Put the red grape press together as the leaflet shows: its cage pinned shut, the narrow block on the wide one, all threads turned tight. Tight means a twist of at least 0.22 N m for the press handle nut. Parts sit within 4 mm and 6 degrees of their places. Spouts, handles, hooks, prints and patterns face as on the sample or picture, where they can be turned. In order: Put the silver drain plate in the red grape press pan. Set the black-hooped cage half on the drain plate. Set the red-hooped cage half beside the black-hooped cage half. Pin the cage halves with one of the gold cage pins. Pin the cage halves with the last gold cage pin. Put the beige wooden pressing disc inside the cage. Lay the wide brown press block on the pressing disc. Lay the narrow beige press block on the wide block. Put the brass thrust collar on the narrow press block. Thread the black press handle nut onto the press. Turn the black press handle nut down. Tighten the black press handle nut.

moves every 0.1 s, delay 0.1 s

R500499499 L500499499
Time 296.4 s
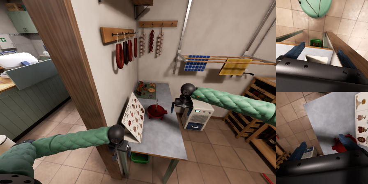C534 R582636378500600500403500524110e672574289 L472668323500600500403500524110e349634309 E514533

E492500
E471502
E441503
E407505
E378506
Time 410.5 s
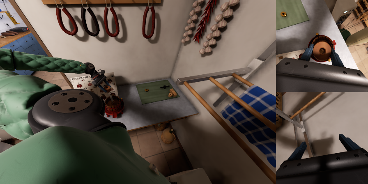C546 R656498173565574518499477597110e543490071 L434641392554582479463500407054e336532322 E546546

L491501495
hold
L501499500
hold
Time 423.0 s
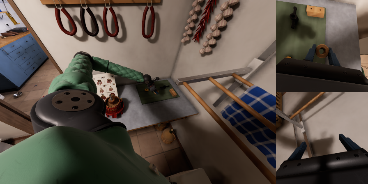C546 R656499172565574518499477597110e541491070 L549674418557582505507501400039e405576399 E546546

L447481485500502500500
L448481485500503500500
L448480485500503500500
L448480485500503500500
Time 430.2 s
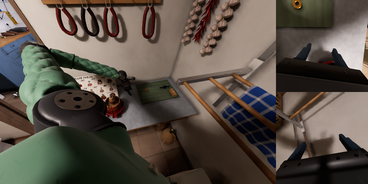C546 R656499173565574518499477597110e543490070 L486671415530595500501499400070e369555376 E546546

L537516537501496508500
L537516536500497508500
L537515535500497508500e550524530
L538515535500496508500
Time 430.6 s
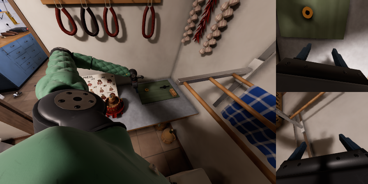C546 R656499173565574518499477597110e542491070 L502679431519598501506499400070e387568390 E546546

L541515535500496508500
L541517531500497508500
L539516528500497508500
L534516524500497507500
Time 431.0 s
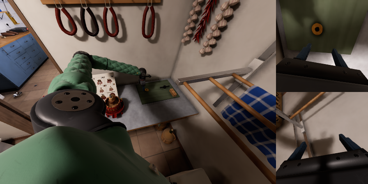C546 R656499173565574518499477597110e541491070 L518687445507600500512499401070e410577400 E546546

L523516516500498504500
L512517507
L502513502501500501500
L500506500
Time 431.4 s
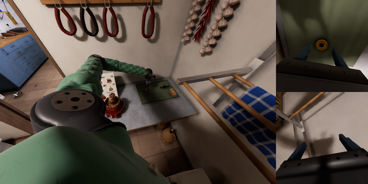C546 R655499172564574518499477597110e540491069 L528694453501600499515499401070e425584404 E546546

L500500499
hold
hold
hold
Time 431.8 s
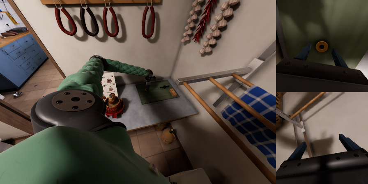C546 R655499172565574518499477597110e541491070 L529696453500600500514500401070e427586404 E546546

hold
L498498498
hold
hold
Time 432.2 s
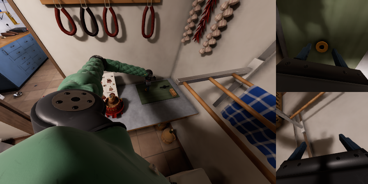C546 R655499172565574518499477597110e540491069 L529696453500600500514500401070e426585404 E546546

hold
hold
L500505499e507501502
L500512499
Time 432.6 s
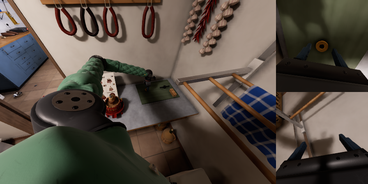C546 R655499172565574518499477597110e541491070 L529696453500600500514500401070e426585404 E546546

L500514499
L499512499
L499506499
hold
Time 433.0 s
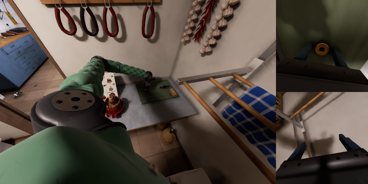C546 R655499172565574518499477597110e541491070 L528702453500600500514500401070e428587404 E546546

hold
L500498499500500500460
L500498499500500500460
L500498499500500500460
hold
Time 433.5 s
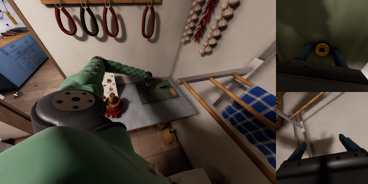C546 R655499172565574518499477597110e541491070 L528703453500600500514500401069e429587405 E546546

L500498499500500500460
L500498499500500500490
L500498499500500500490
L500498499500500500490
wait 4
L500488499
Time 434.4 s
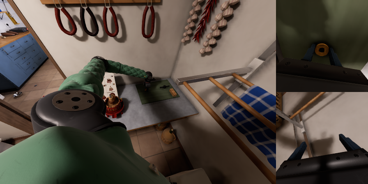C546 R655499172565574518499477597110e541491070 L528703453500600500514500401045e429587404 E546546

L499477498
L493469494
L484467488
L472468480
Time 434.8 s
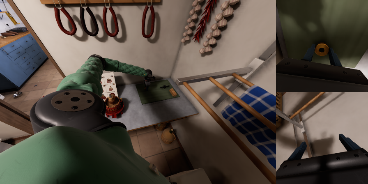C546 R655499172565574518499477597110e540491069 L526694451500600500514500401045e425584404 E546546

L463472473
L458474469
L459473468
L459473469
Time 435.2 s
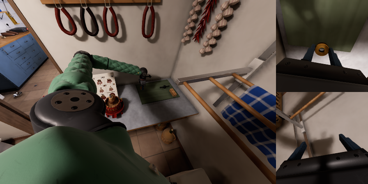C546 R655498172565574518499477597110e541491070 L512683441500600500514500401045e408576400 E546546

L459473469
L459473468
L459473468
L458472468
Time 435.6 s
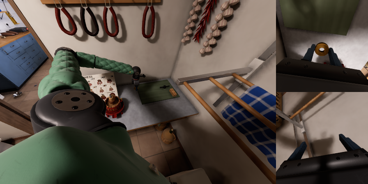C546 R656499172565574518499477597110e542491070 L492671427500600500514500401045e384564388 E546546

L458473469
L458473468
L460473469
L459472469e462476463
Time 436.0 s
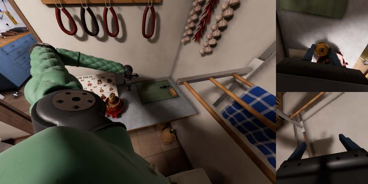C546 R656498173565574518499477597110e542491070 L477661416500600500514500401045e372556379 E546546

L459473469e462478459
L459473469e465478457
L459474469e467476455
L458475469e469476452
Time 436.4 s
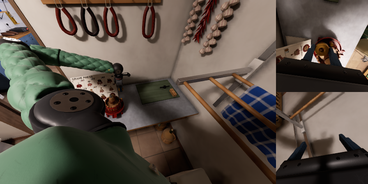C546 R656499173565574518499477597110e542491070 L460651404500600500514500401045e356546362 E546546

L458476468e471475449
L459484469e476477451
L461492471e480480454
L469498477
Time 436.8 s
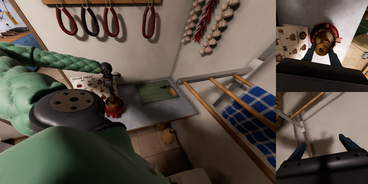C546 R656499173565574518499477597110e543490071 L443643392500600500514500401045e344536342 E546546

L480500484
L491501492
hold
hold
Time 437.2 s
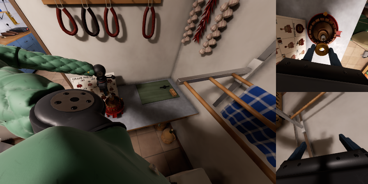C546 R656499173565574518499477597110e543490071 L435644386500600500514500401045e339531331 E546546

hold
hold
hold
hold
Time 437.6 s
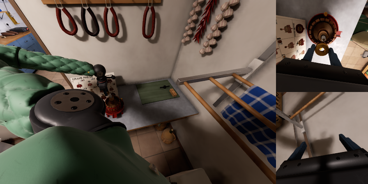C546 R656499173565574518499477597110e543490071 L435644386500600500514500401045e339531330 E546546

L502499499
hold
hold
hold
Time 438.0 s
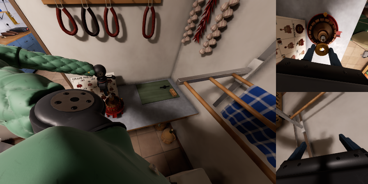C546 R656499173565574518499477597110e543490071 L435644386500600500514500401045e339531331 E546546

L509498501
L516499502
L517502502
L513506501
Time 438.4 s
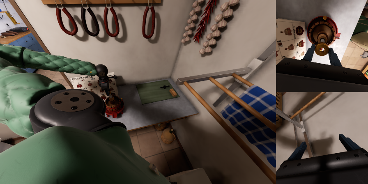C546 R656499173565574518499477597110e543490071 L439644387500600500514500401045e341532334 E546546

L507508500
L503509499
L501509499
L500509499
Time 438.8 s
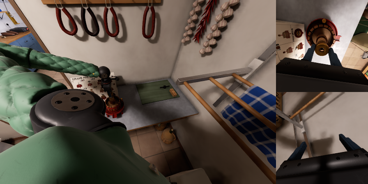C546 R656499173565574518499477597110e543490071 L442649387500600500514500401045e342534339 E546546

L500508499e502505504
L501508499e502507504
L501507500
L501508499
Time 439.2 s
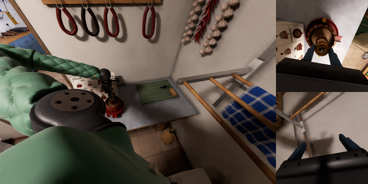C546 R656499173565574518499477597110e543490071 L442653387500600500515500401045e343536341 E546546

L501507499
L501506499500500500517
L501503499
hold
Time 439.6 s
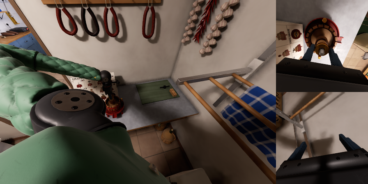C546 R656499173565574518499477597110e543490071 L442656387500600500514500401059e344536343 E546546

hold
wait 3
L501489500
L502479500
L506474502
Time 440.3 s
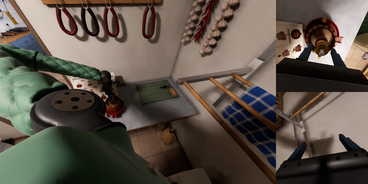C546 R656499173565574518499477597110e543490071 L442654387500600500515500401062e343535341 E546546

L512477505
L523488512
L533501518500499500500e516520533
L541510522e523525543
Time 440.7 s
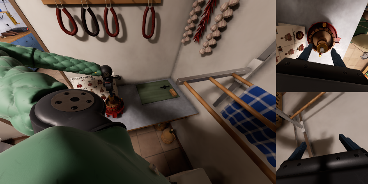C546 R656499173565574518499477597110e543490072 L449647391500600500515500401062e347539348 E546546

L546513525e528526547
L547514525
L548512525500499500500
L548511524
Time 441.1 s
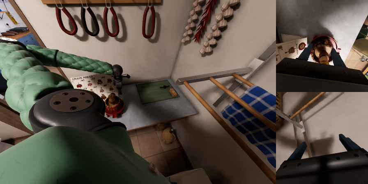C546 R656498173565574518499477597110e543490071 L465652399500600499515499401062e356547362 E546546

L546512523501499500500
L547512524
L546512524501499500500
L546512524
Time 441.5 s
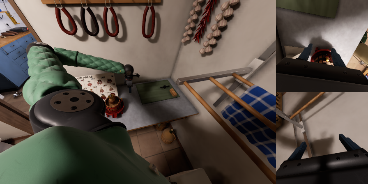C546 R656498173565574518499477597110e542491070 L484658410500600499517499401062e372557379 E546546

L547512524e543519531
L546512524500499500500e543518528
L547512525e546517527
L546513524501499500500
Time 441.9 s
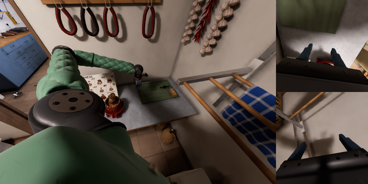C546 R656499173565574518499477597110e542491070 L504664420500600499518499402062e390565392 E546546

L547511524
L547511524501499499500
L546512524
L546512524e549515516
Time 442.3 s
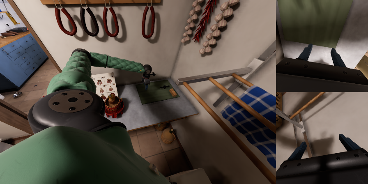C546 R656499173565574518499477597110e541491070 L523670431500600499519499402062e409573401 E546546

L546511524501499500500e552513515
L547511525
L546513524
L546512524501499500500
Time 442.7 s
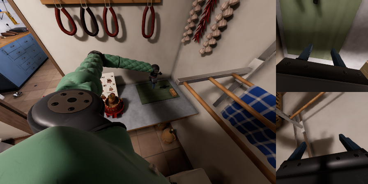C546 R656499172565574518499477597110e541491070 L543676442500600499520499402062e429579406 E546546

L545512524
L545512524
L546512524
L546512525501499499500
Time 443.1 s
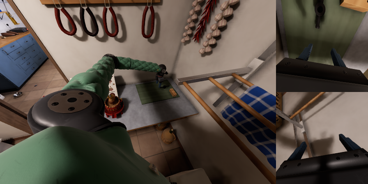C546 R655499172564574518500477597110e540491069 L562681452499600499521500402062e451586408 E546546

L544512524
L537513520501499500500
L531515516
L517516510
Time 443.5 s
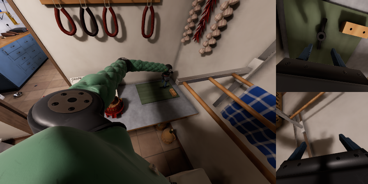C546 R655499172564574518500477597110e539491069 L582688462500600499523500403062e479593405 E546546

L507516504
L499510502
hold
hold
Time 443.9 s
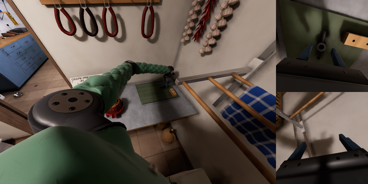C546 R655499172564574518499477597110e539492069 L586694465499600500523500403062e483595404 E546546

hold
hold
hold
L498499499
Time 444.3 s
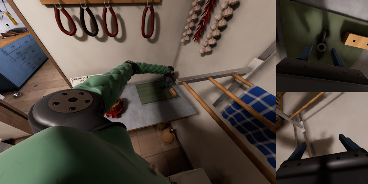C546 R655499172564574518499477597110e539492069 L586694465500600500523500403062e484596404 E546546

hold
L497498500
hold
hold
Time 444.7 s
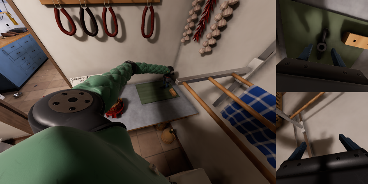C546 R655499172564574518499477597110e539492069 L585694465500600500523500403062e483596404 E546546

hold
L499504500500498500500
L499509500500496500500
L498513500
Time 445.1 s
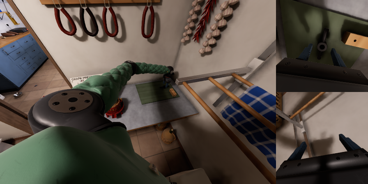C546 R655499172564574518499477597110e539492069 L585695465500600500524500403062e483596404 E546546

L498513501500498500500
L498513500
L499511499500499499500
L499506500
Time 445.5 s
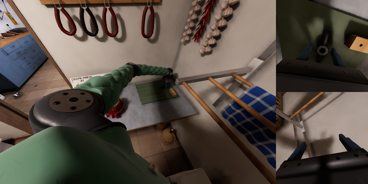C546 R655499172564574518499477597110e539492069 L585701465500600500527500404062e486599402 E546546

hold
L499498499
L499498499500500500460
L499498499500500500460
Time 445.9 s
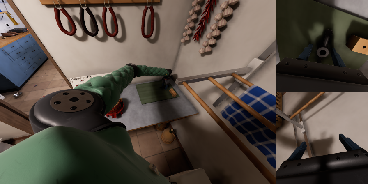C546 R655499172564574518499477597110e539492069 L585703465500600500528500404062e486600402 E546546

L499498499500500500460
L499499500500500500460
L499499500500500500462
hold
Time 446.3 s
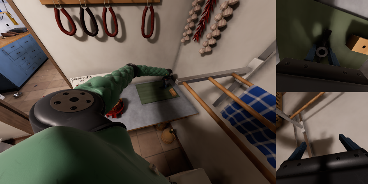C546 R655499172564574518499477597110e539492069 L585703465500600500528500404037e486600402 E546546

hold
hold
L499488499
L497478498e496488505
L489469494
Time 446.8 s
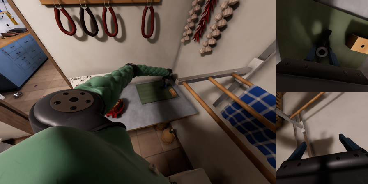C546 R655499172564574518499477597110e539491069 L585700465500600500528500404037e485599402 E546546

L477468487500499500500
L464470480500498500500
L456477474499498500500
L452481472499498500500
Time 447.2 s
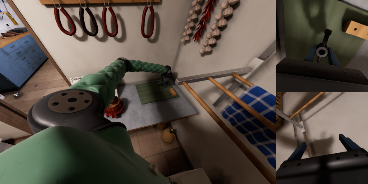C546 R655499172565574518499477597110e539492069 L572688458500600501529501404037e463589408 E546546

L451481471499498500500
L452480472499498500500
L452480471499497500500
L452480471
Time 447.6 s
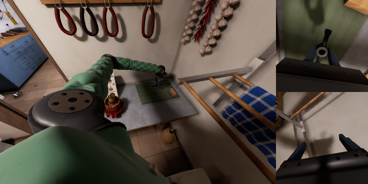C546 R655498172565574518499477597110e540491069 L555681448500600500532500405037e445585408 E546546

L452480471500498500500e451483493
L453479471500498500500e453482491
L452479471500497500500e454482489
L452480471
